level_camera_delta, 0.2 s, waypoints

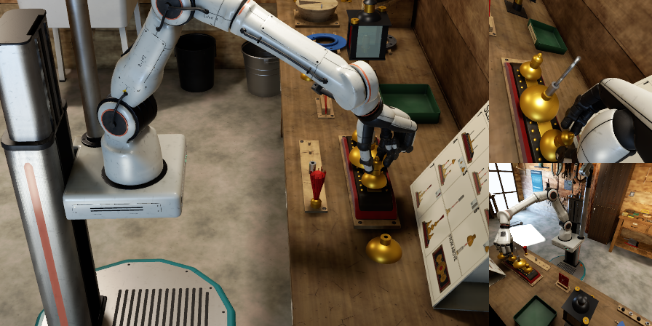R 307 913 1333, 1 100 -2, 75 0 66, 30, tips 21 41 176, 34 92 178, 9 92 178, -14 57 94, -31 55 84. Base. Camera 1040, -1 57 82, 100 1 0

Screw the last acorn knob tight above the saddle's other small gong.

R499500501501456502499t500500500i500500500m500500500r500500499l501501499 B500500500
